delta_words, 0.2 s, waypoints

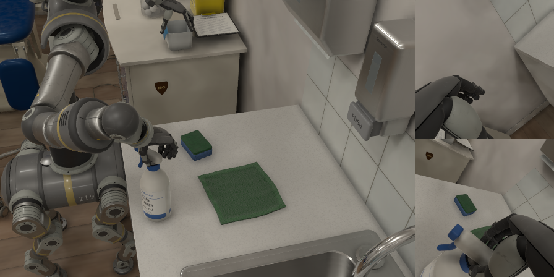R -120 723 782, -1 100 0, 61 1 79, 32, tips 13 19 104, 18 63 105, 3 63 105, -10 65 102, -23 67 92. L -98 689 1375, 0 100 0, -97 0 -24, 81, tips 13 10 103, 18 -89 104, 3 -89 105, -11 -90 102, -24 -88 86. Camera 917, 0 65 76, 100 -1 0

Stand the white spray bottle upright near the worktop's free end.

R right 0 open 7t500495500i500501501m500501501r500500500l500500500 L right 0
